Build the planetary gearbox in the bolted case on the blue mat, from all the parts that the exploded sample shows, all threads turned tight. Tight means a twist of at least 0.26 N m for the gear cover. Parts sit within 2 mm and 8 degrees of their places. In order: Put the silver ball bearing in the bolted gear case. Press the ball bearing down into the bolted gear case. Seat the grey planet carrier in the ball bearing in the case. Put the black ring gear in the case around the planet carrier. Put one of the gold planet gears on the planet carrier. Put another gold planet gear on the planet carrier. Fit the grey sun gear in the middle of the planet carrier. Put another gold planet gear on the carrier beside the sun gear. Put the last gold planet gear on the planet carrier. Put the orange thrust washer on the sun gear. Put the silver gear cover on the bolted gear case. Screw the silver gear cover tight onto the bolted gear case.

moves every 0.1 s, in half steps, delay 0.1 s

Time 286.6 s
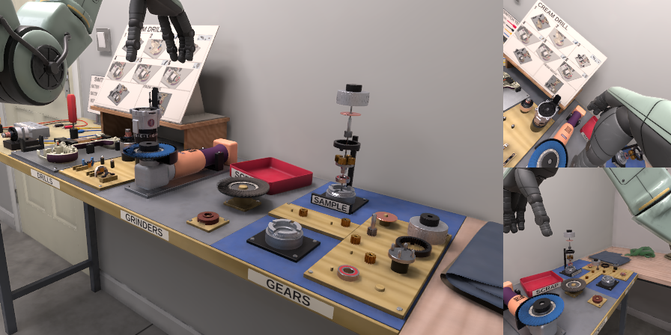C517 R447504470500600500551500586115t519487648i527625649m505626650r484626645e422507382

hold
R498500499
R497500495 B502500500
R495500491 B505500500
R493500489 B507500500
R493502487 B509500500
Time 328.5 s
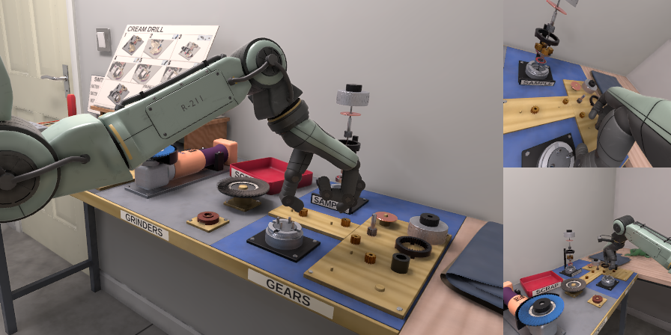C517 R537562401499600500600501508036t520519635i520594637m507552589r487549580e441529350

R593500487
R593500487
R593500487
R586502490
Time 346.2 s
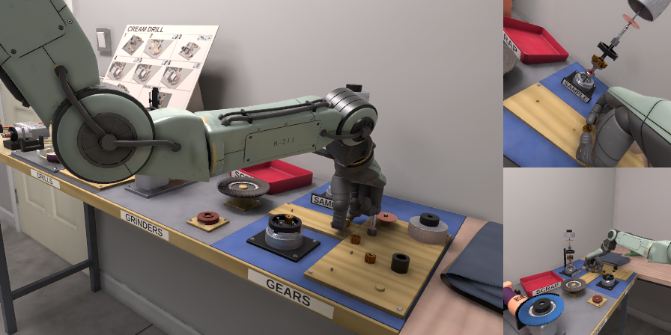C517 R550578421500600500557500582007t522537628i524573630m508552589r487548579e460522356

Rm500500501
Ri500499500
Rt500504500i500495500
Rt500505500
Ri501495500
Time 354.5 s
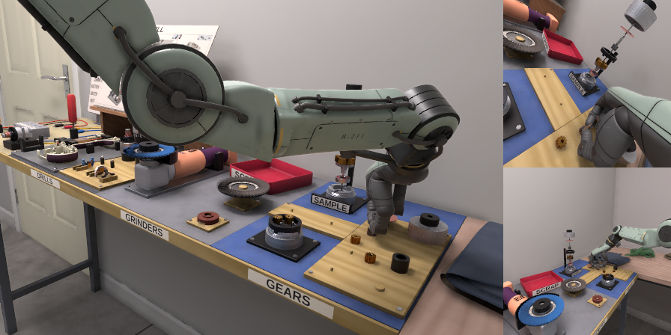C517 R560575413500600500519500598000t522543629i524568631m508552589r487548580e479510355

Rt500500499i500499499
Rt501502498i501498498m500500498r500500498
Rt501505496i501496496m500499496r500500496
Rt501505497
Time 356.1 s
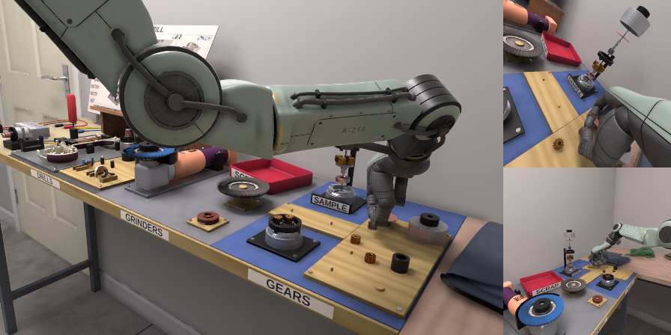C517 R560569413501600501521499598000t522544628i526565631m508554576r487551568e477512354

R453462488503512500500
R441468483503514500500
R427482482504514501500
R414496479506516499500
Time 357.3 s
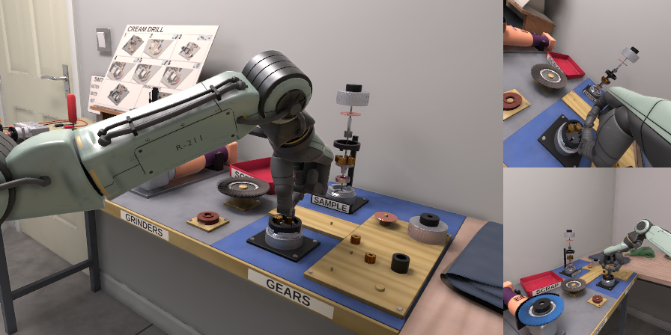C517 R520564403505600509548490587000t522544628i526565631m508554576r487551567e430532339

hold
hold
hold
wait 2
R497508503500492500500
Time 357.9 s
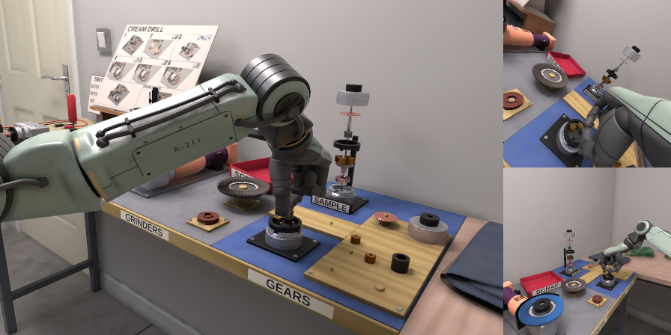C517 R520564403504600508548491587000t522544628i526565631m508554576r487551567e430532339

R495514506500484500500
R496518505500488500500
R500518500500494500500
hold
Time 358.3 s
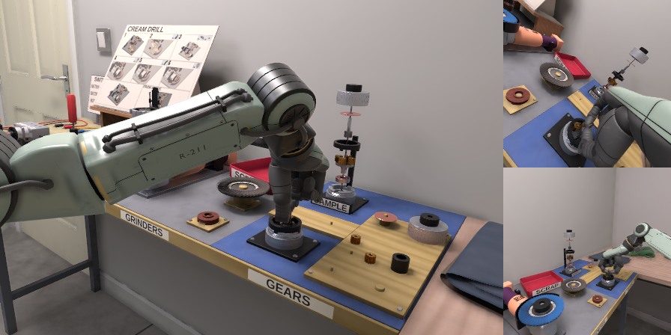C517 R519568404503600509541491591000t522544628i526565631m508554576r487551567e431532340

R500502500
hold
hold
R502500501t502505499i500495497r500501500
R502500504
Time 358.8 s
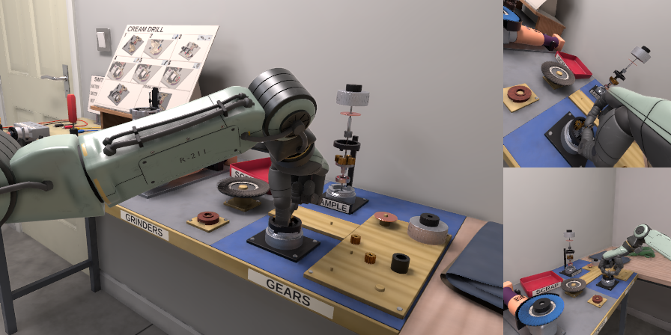C517 R519568404503600509540491591000t522544628i526565631m508554576r487551567e431532340

R502500504500502500500
R502500504500506500500
R502500501500516500500
R498498499500524500500
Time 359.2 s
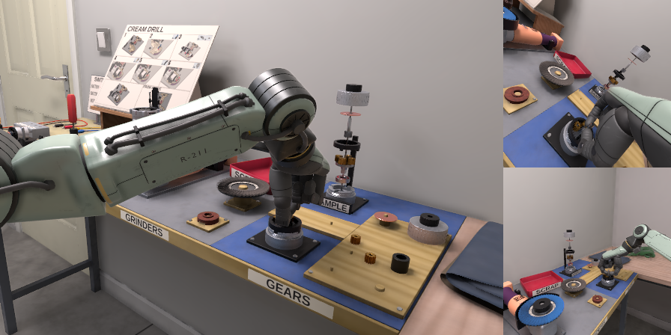C517 R520568404504600508544491589000t523543629i525565631m508554576r487552567e430532340

R498498499501528498500
R498500499500530500500
R498500499500526500500
R498502499500522500500
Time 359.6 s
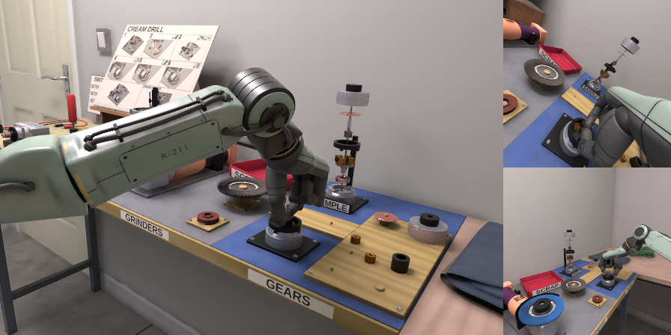C517 R520568404505600508562491578000t523543629i525565631m508554576r487552567e425532338

R500500500500520500500
R499498502498518499500
R497500500498514499500
R497500500501508498500
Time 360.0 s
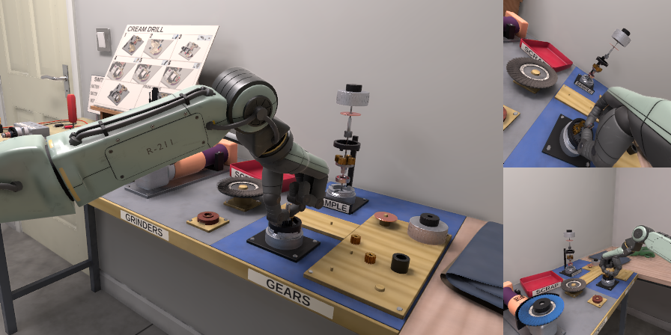C517 R520568404506600506573491568000t523543629i525565631m508554576r487552567e422533337

R497500500
R499500502500500500500
R499500502
hold
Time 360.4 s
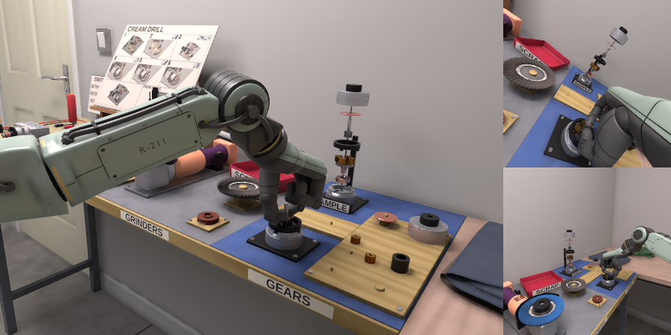C517 R519568404507600507574490566000t523543629i525565631m508554576r487552567e422533337

hold
hold
hold
hold
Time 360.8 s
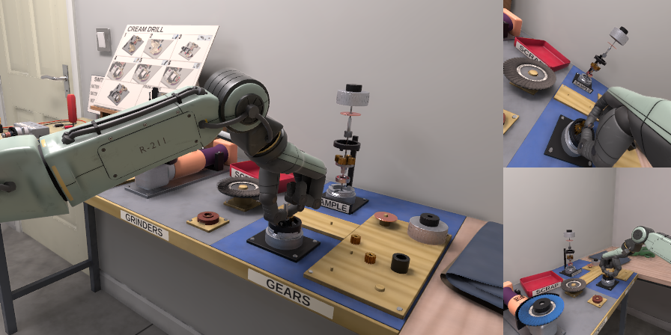C517 R519568404507600507574490566000t523543629i525565631m508554576r487552567e422533337

Rt501503499i501498499
R500502500t499500500i500499500
Rt500499500i500501500
hold
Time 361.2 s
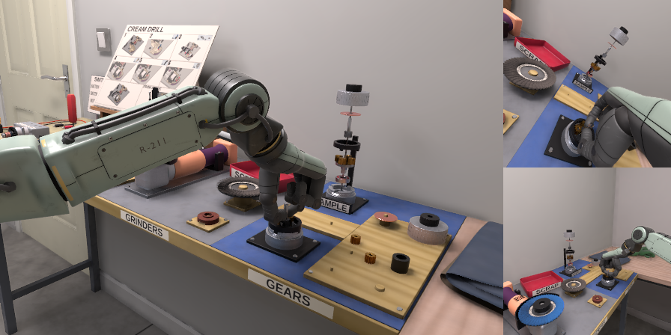C517 R519568404507600507574490566000t523543629i525566631m508554576r487552567e422533337

Rt501499500i500501500
R500498500t501498500i500501500
R500488500t500495500i499505500m500500501r500500501
R500476500t500491500i499511499m500499506r500498505
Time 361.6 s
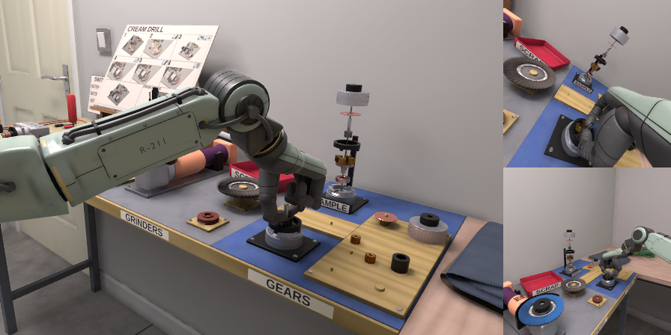C517 R519568404507600507574490566001t523541629i525568631m508554576r487552567e422533337

R500464500t499490500i498512499m500499507r500499506
R503460500499498502500t499494500m500500507r500499506
R522468492499490502500t499499500m500500507r500499506
R544482481497482503500i500501500m500499506r500498505
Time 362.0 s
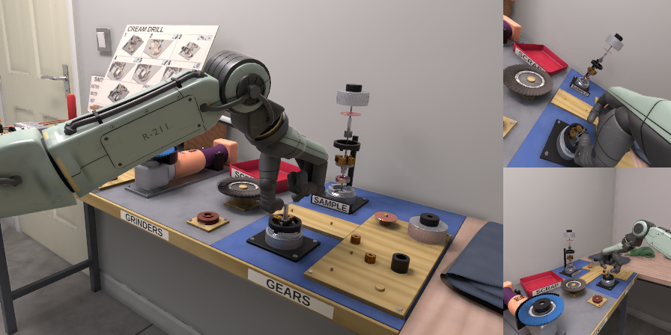C517 R520560404507600507573491568016t522532629i523580630m508554583r487551574e426532339

R568490470495474503500m500499505r500498505
R585496461495468503500
R592498456495466503500
R591500458495466503500
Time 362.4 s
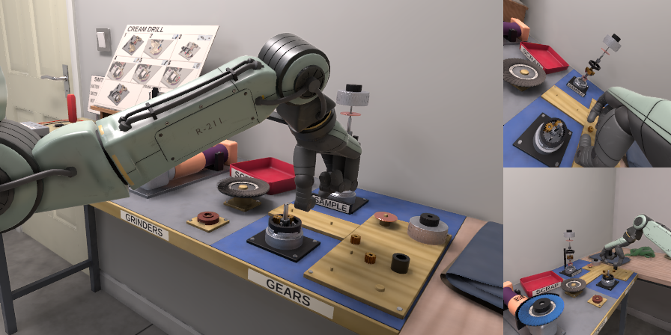C517 R535559397503600504557495582015t522533629i523580630m508552589r487548579e445529343

R584510460495468503500
R575522465496470502500
R546530478497478500500
R519530492497486500500
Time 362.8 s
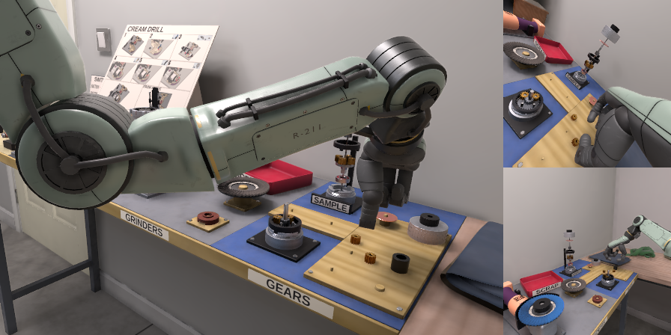C517 R553562388500600501536499593015t522533629i523580630m508552589r487548579e464521343

R504520498
R500504500498498499500
hold
hold
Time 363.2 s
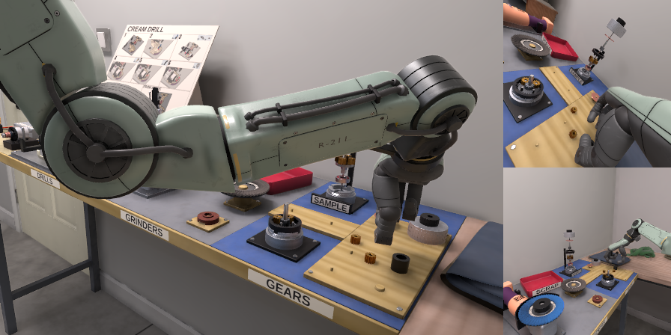C517 R554565388500600500531500595015t522533629i523580630m508552589r487548579e466520343

hold
hold
hold
R492516504t500503500i500497500
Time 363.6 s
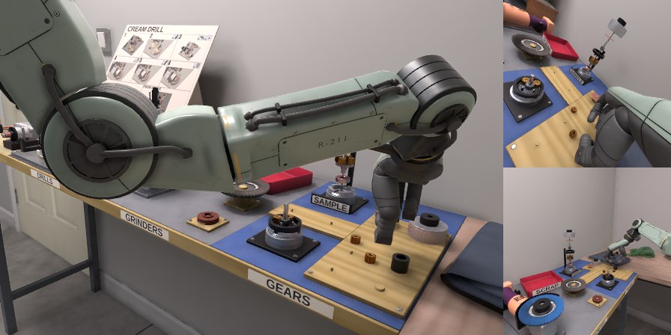C517 R554566388500600500531500595015t522533629i523580630m508552589r487548579e466520343

R486534504500502500500t500505500i500495500
R487546503t500504500
R496548502t500501499i500499499
R499540502t500498500i500499500
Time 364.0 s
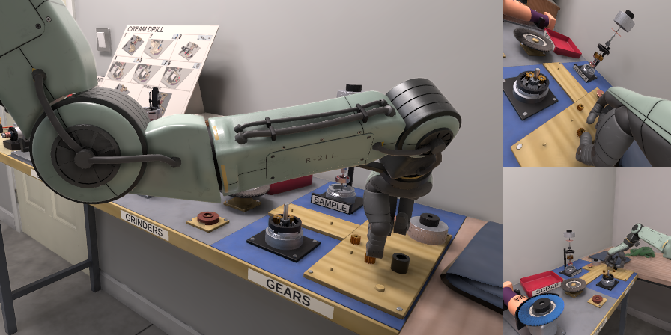C517 R552575388499600500532500595008t522537629i524576630m508552589r487548579e463522343

R500526500t500501500
R498512499t500501499i500497499r500500499
Rt501500500i500499500r500500501
Rt500501500i500499500r500500501
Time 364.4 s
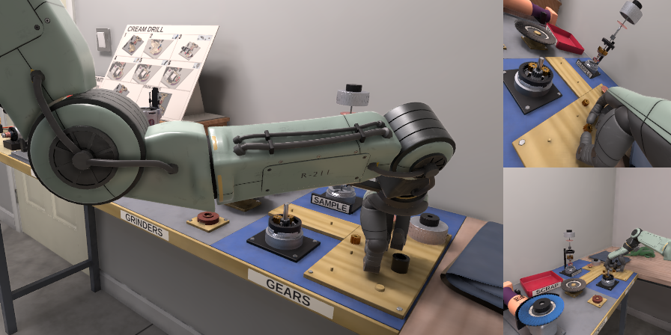C517 R552578388500600500532500595007t522537628i524574630m508552589r487548579e463522343

Rt501504499i501497499m500500498r500500498
Rt500502500i500499500m500500501r500500499
Rt500503501i500496501r500501500
Rt500499501i500500501r500500501
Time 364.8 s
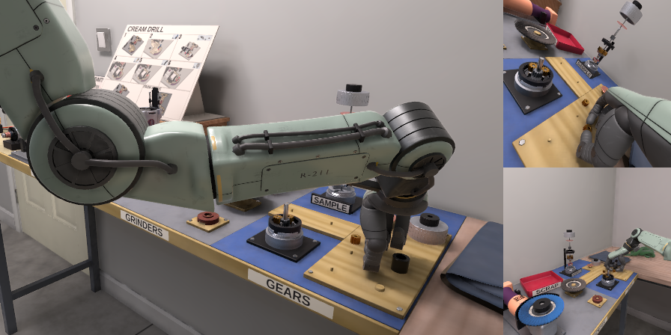C517 R552578388500600500532500595005t523539628i524573630m508552589r487548579e462522343

Rt500501499i500498499m500500497r500500498
Rr500500496
Rt500503499i500497499m500499496
Rm500500496r500500497
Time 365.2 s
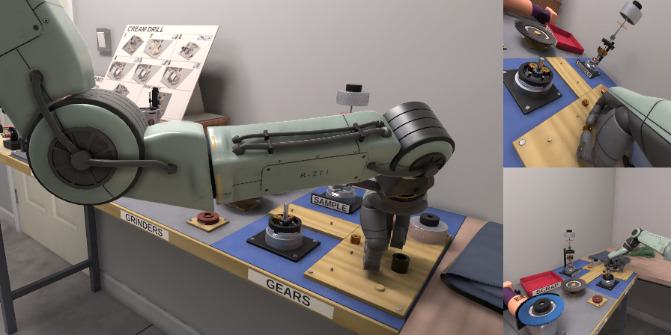C517 R552578388500600500532500595004t522539628i524572630m508552586r487549576e462522343

Rm500500496r500500497
Rt500503499m500500496r500500497
Rm500500497r500501497
hold
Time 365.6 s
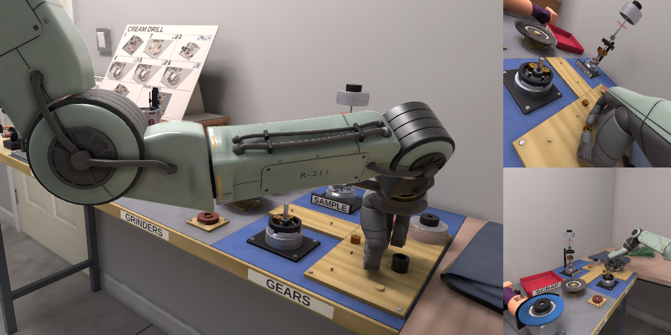C517 R552578388500600500532500595003t522540628i524572630m508552582r487549572e462522343

R502492501
R499484502500502500500
R499474502
R493464502500504500500
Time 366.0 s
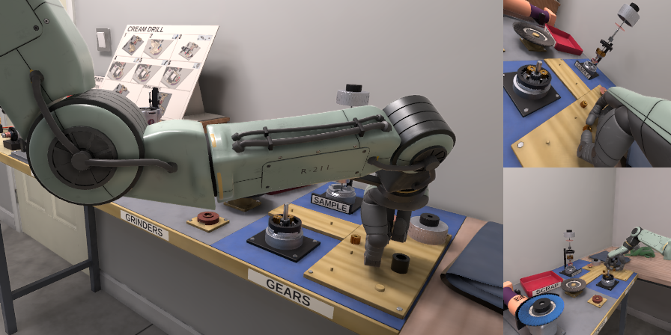C517 R552575388500600500533500594003t522540628i524572630m508552581r487550571e462522343

R481452508500508500500
R463450517500512500500
R439464528500514500500
R421480537500514500500
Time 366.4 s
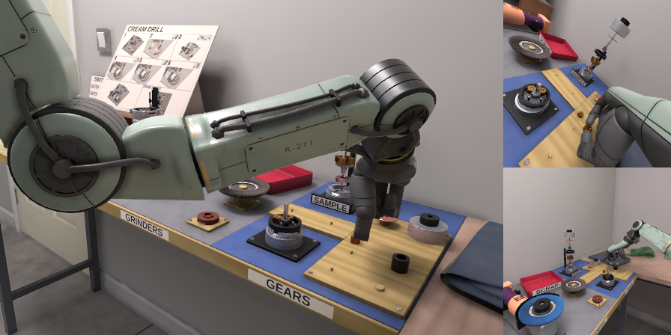C517 R544565392500600500541500591003t522540628i524572630m508552581r487550571e454526343

R417494539500514500500
R420500535500514500500
R436504528499512502500
R455504520500508503500
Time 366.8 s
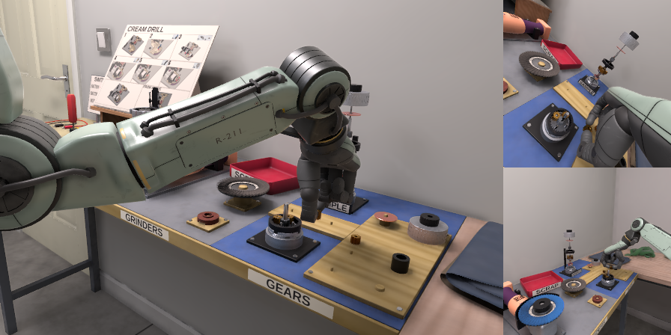C517 R527564400501600500551500586003t522540628i524572630m508552581r487550571e438530342

R470506515502506501500
R482508509
R490506502
R497502500
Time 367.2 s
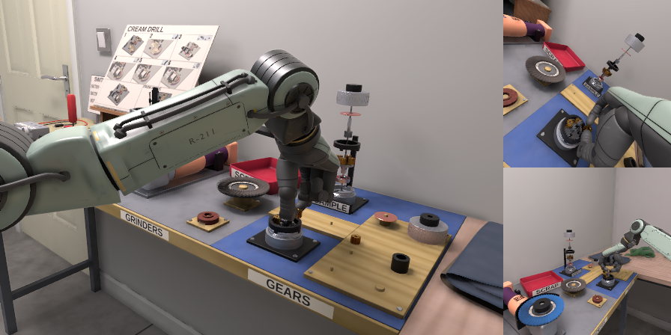C517 R522566402500600500553500585003t522540628i524572630m508552581r487550571e434531341

hold
hold
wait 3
R497506500500496500500
R497512500500492500500
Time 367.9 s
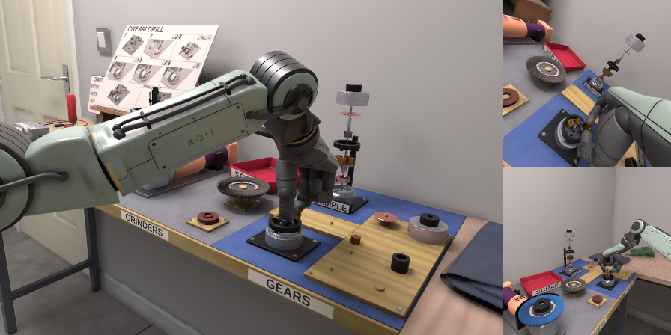C517 R522566402500600500553500585003t522540628i524572630m508552581r487550571e434531341

R497512500500494500500
R499508502
R499506502
hold
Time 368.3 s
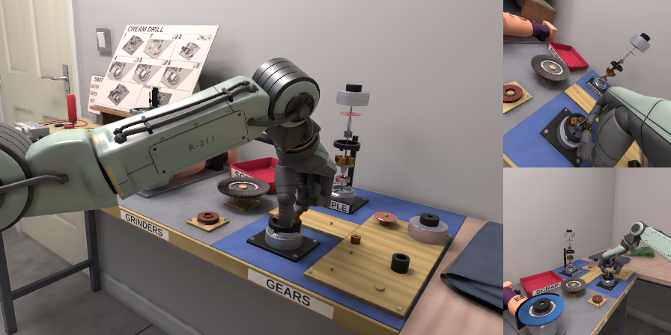C517 R522568402500600500550500587003t522540628i524572630m508552581r487550571e434531341

R497502500
hold
R499502502
hold
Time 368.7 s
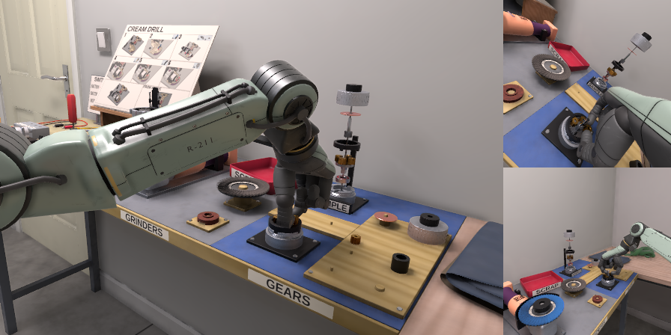C517 R521569402500600500550500587003t522540628i524572630m508552581r487550571e433531341

hold
hold
hold
R500502500t500501500i500498499
Rt500499500i500499500
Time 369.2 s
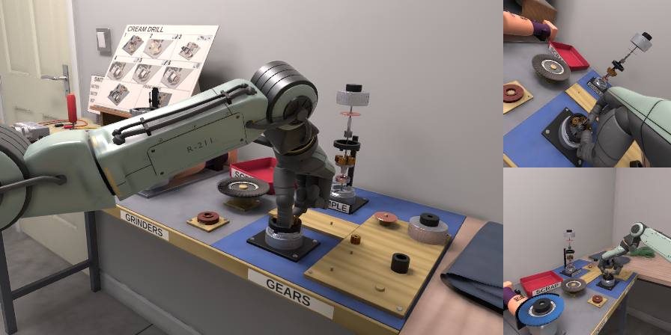C517 R521569402500600500550500587003t522540628i524572630m508552581r487550571e433531341

Ri500501500
hold
Rt500499499i500502500
Rt500499500i499502501
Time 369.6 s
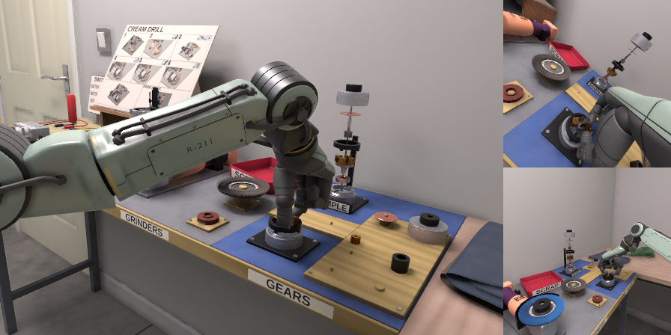C517 R521569402500600500550500587005t522538628i524572630m508552581r487550571e433531341

R500492500t500494501i499507500
R500482500t500494501i498509501m500500504r500499504
R501476498t500496500i499507500m500500506r500499506
R505478497i500502500m500500507r500499506
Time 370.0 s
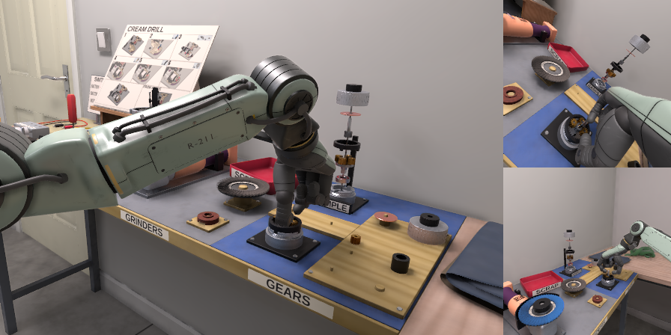C517 R521566402500600500550500587015t522533629i523581631m508552584r487549575e434531341

R507482495r500500504
R505486497m499500503r500500503
hold
hold
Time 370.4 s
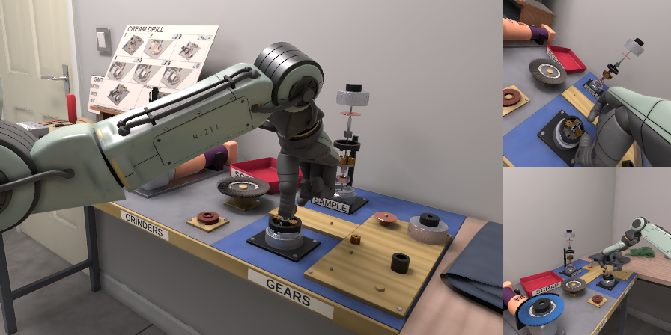C517 R523563401500600500550500587015t522533628i523580630m508552589r487549579e435531342

hold
R514500499500512500500
R528502500500526500500
R536502500500532500500
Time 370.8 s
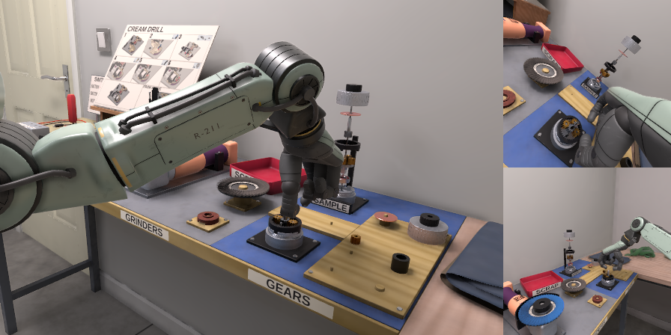C517 R526563401500600500558500582015t522533628i523580630m507552589r487549580e436531342

R537502502500534500500
R537500502500534500500
R536500500498534499500
R537502499498534499500
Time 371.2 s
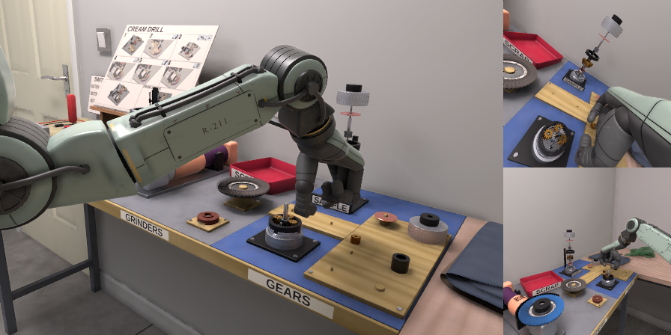C517 R534564401499600500577500564015t522533628i523580630m507552589r487549580e439530344

R537502499500534497500
R536500500501534498500
R536502500500534500500
R536502500498534499500
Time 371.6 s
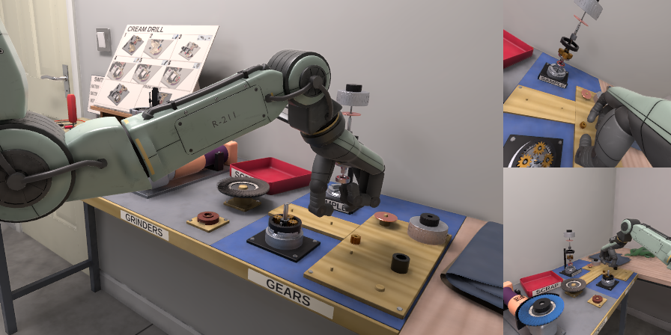C517 R542564401499600500591500541015t522533628i523580630m507552589r487549580e443529347

R536502500498532499500
R533506501500530500500
R527506501501526498500
R513506500500514497500
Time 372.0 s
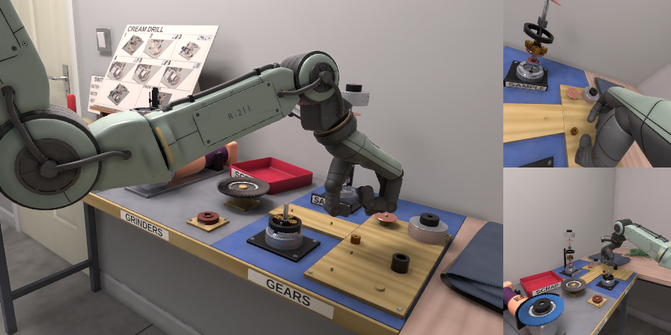C517 R549565401499600501598500519015t522533628i523580630m507552589r487549580e447527351

R503502500498504499500
hold
R500498500
hold
hold
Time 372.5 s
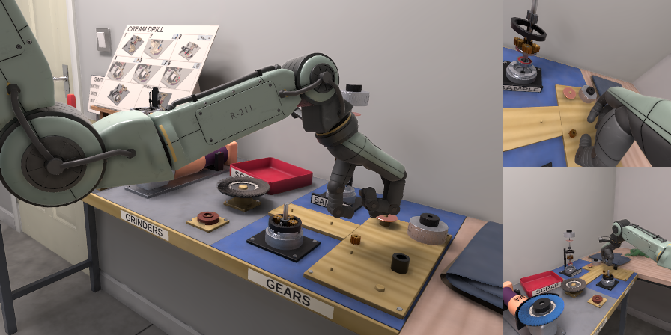C517 R550565401500600500599500517015t522533628i523580630m507552589r487549580e447527351

hold
R498516509t500503500i500497500
R499532517t500505500i500495500
R500546513
R501550506t500499500i500499500
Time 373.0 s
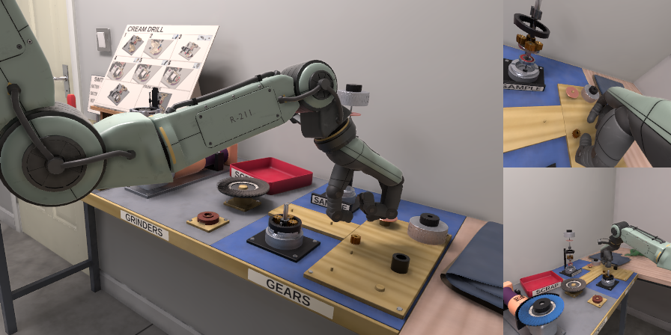C517 R550570404500600500599500517010t522536629i523577630m507552589r487549580e447527352

R499542502t501501499i501497499m500500499r500500498
R499526502t500499500i500499500m500500501r500499500
Rr500500501
R500502500t500503499i500496499m500500498r500500499
